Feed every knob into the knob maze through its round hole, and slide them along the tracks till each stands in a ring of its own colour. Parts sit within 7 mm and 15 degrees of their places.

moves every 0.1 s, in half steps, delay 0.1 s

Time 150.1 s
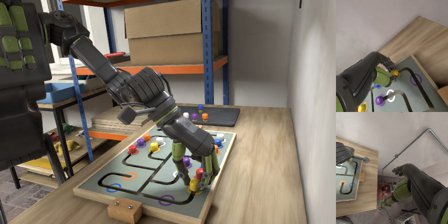C518 R441505341501600500565500424096t515488623i521606624m504606625r487607622l472604602e358475325 L507574354500600501408499540015t515469624i523439625m506440625r490457556l478459551e458538436

L500456510t500504500i500496500m500496500
L506458546500506500500t500510500i500489500m500488500r500501502l500501501
L511474583500510500500i500489500m500488500r500502504l501503503
L517488603500512500500r500501503l501502505
L518496608501512502500r500501507l501501503
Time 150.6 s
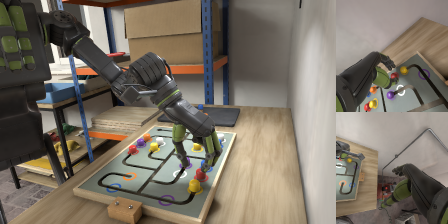C518 R441505341501600500565500424096t515488623i521606624m504606625r487607622l472604602e358475325 L509566366500600500410500545036t515479625i523428625m506428625r490459559l478461553e462540450

L518498608501512502500l500500502
L517498603500512500500r500501505l500500502
L516498604500512500500r500500502
L517498606500512500500l501500502
L517498606500512500500l501500502
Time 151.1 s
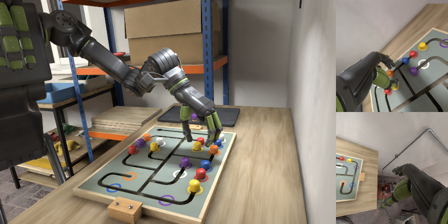C518 R441505341501600500565500424096t515488623i521606624m504606625r487607622l472604602e358475325 L514567395500600500416499554039t515481625i523426625m506426625r490460566l478461557e463539478

L517498606501512502500
L517498606501514502500
L517498606500514500500l500500501
L517498606500512500500e477464584
L517496603500512500500e473468572
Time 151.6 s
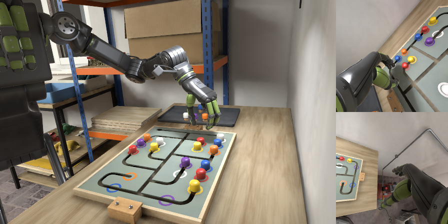C518 R441505342501600500565500424096t515488623i521606624m504606625r487607622l472604602e358475325 L519567424499600500423499564039t515481625i523426625m506426625r490459566l479461559e459530505

L517496603500512500500e471472563
L517498606502512499500e466480554
L517498606503512500500e466490542
L515500600501510502500e471496531
R497498500 L512506577500508500500
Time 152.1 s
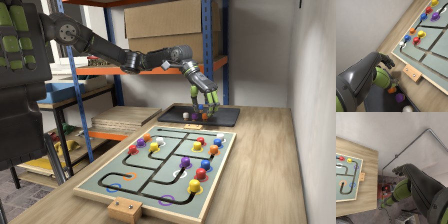C518 R441505341501600500565500424096t515488623i521606624m504606625r487607622l472604602e358475325 L524567452499600500431499572039t515481625i523426625m506426625r490459566l478461559e450525518

L507514551502506499500
L503510526
hold
hold
hold
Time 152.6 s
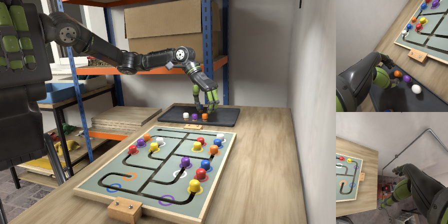C518 R441505341501600500565500424096t515488623i521606624m504606625r487607622l472604602e358475325 L526569462499600501433499575039t515481625i523426625m506426625r490459566l478461559e448526519

hold
L497512500t500494500i500505500m500506500
L496526498t500487500i500511500m500512500
L497526500i500511500m500512500
L497518500t500498500i500501500m500501500
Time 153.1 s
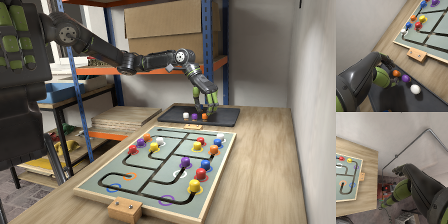C518 R441505341501600500565500424096t515488623i521606624m504606625r487607622l472604602e358475325 L526572462499600501433499575029t515475625i524431625m506432626r490459566l478461559e447527519

Lt500495498i500503499m500503498r500500499l501499499
Lt501490497i499504499m500505498r500500497l501500497
Lt501487496i499507498m500508497l501500497
L498492501r500500497l501500497
L498472501r500500497l501499497
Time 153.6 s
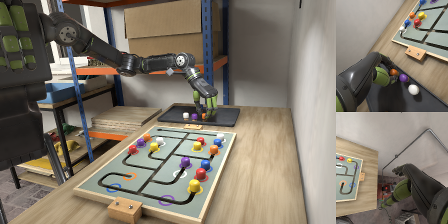C518 R441505341501600500565500424096t515488623i521606624m504606625r487607622l472604602e358475325 L526575462499600501433499575015t516468624i523438625m507438625r490460563l479461557e447528519

L493450498t500490497m499506498
L463442486500490500500r500500497l500500498
L431448470500480500500l500500498
L408466460500474500500i500504499r500499497
L401484455500472500500
